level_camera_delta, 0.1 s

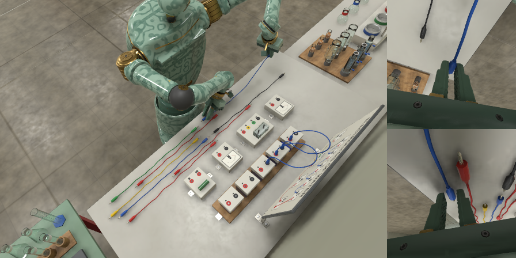R -53 1052 705, -45 82 -36, 62 -1 -79, 18. L 279 934 972, 17 96 21, -80 1 60, 10. Base. Camera 1854, -9 85 51, 99 11 0

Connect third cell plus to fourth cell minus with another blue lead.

R497505497 L500500500500500500490 B500500500
